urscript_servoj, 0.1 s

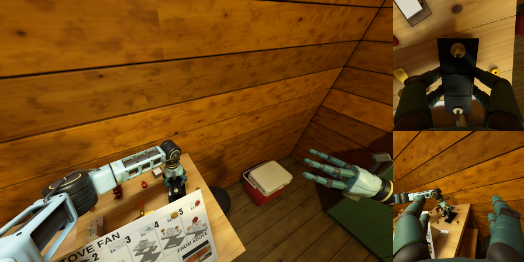R joints -15 35 38 112 -62 73 -131, 438 -328 370, 60 80 -7, 73 -58 -37, 112, tips 19 -66 131, 19 66 131, -19 66 131, -19 -66 131. L joints 58 27 -75 76 -117 83 -28, 517 135 86, -1 0 -100, 26 -96 0, 32, tips 19 23 129, 19 -25 130, -19 -25 130, -19 24 130. Torso joints 851. Base. Camera 140 5 713, 78 5 -62, 7 -100 0
servoj([-0.2618, 0.6075, 0.6646, 1.9605, -1.0775, 1.2800, -2.2790]) # right
rq_move(0) # right
set_thumb([0.019, -0.066, 0.131]) # right
set_index([0.019, 0.066, 0.131]) # right
set_middle([-0.019, 0.066, 0.131]) # right
set_ring([-0.019, -0.066, 0.131]) # right
servoj([1.0176, 0.4721, -1.3135, 1.3181, -2.0343, 1.4430, -0.4911]) # left
rq_move(183) # left
set_thumb([0.019, 0.023, 0.129]) # left
set_index([0.019, -0.025, 0.130]) # left
set_middle([-0.019, -0.025, 0.130]) # left
set_ring([-0.019, 0.024, 0.130]) # left
set_torso([0.851])
set_base([0.000, 0.000, 0.0000])

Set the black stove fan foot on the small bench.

servoj([-0.2628, 0.6067, 0.6658, 1.9610, -1.0769, 1.2809, -2.2797]) # right
servoj([1.0080, 0.4639, -1.3191, 1.2985, -2.0410, 1.4261, -0.4979]) # left
rq_move(216) # left
set_thumb([0.018, -0.007, 0.115]) # left
set_index([0.019, 0.021, 0.101]) # left
set_middle([-0.019, 0.022, 0.101]) # left
set_ring([-0.019, -0.021, 0.101]) # left
